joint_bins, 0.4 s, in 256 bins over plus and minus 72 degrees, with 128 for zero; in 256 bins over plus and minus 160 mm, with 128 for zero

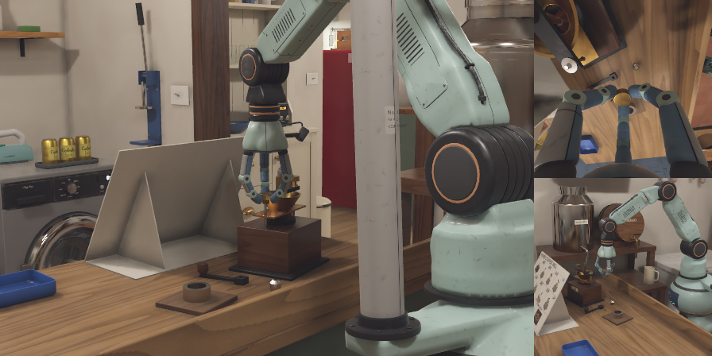R joints -9 25 97 -2 53 -146, 505 71 183, 1 -1 -100, -91 41 -2, 19, tips 0 -19 145, 15 8 146, -14 10 146. Torso joints 312. Base. Camera -760 713 457, 88 -45 -17, -45 -89 -1

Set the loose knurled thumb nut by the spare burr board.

122 129 149 127 106 159 8 128 128 128 128 128 128 128 128 128 128 128 128 128
